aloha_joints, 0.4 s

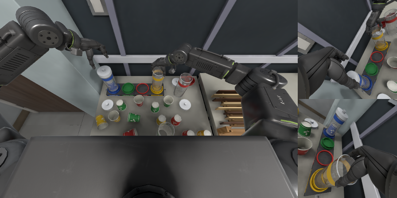R joints 68 38 -80 94 75 -48 -6, 547 -59 167, 5 2 -100, 50 87 4, 71, tips 13 -3 105, 18 80 106, 3 81 105, -11 78 102, -23 76 91. L joints 66 67 -53 124 75 -73 25, 475 220 324, 1 0 -100, -88 48 -1, 72, tips 13 4 104, 18 -78 107, 3 -83 105, -10 -84 102, -24 -84 88. Torso joints 808. Base. Head 0 63. Camera 116 1 646, 45 0 -89, 0 -100 0
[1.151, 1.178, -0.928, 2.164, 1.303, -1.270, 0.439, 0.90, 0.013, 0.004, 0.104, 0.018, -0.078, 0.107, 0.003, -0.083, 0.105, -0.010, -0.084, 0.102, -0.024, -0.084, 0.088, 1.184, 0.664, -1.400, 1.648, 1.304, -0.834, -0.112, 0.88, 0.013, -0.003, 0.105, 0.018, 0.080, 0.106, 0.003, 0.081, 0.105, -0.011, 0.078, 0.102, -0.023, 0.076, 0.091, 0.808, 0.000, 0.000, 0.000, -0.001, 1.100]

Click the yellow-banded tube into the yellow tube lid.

[1.160, 1.156, -0.938, 2.169, 1.287, -1.281, 0.462, 1.00, 0.013, 0.010, 0.103, 0.018, -0.089, 0.104, 0.003, -0.089, 0.105, -0.010, -0.089, 0.101, -0.024, -0.087, 0.086, 1.182, 0.669, -1.401, 1.656, 1.300, -0.834, -0.107, 0.92, 0.013, -0.004, 0.105, 0.018, 0.082, 0.106, 0.003, 0.083, 0.105, -0.011, 0.081, 0.102, -0.023, 0.078, 0.090, 0.809, 0.000, 0.000, 0.000, -0.001, 1.098]
